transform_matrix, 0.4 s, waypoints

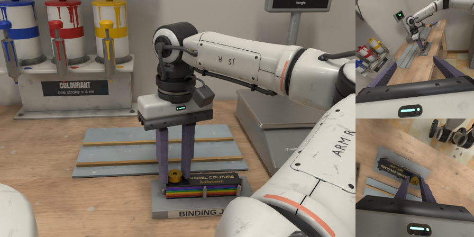R 467 -356 72, 0 0 -100, -8 100 0, 35. L 362 15 279, 39 -84 -38, -91 -29 -30, 128. Camera -45 -192 458, 85 -28 -44, -31 -95 1
right matrix: -0.997 -0.077 0.000 0.467 -0.077 0.997 0.004 -0.356 0.000 0.004 -1.000 0.072; gripper: 0.035
left matrix: -0.138 -0.911 0.388 0.362 -0.462 -0.287 -0.839 0.015 0.876 -0.296 -0.382 0.279; gripper: 0.128

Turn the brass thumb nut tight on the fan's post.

right matrix: -0.997 -0.074 0.000 0.467 -0.074 0.997 0.003 -0.355 0.000 0.003 -1.000 0.072; gripper: 0.021
left matrix: -0.139 -0.911 0.388 0.362 -0.462 -0.287 -0.839 0.015 0.876 -0.296 -0.381 0.279
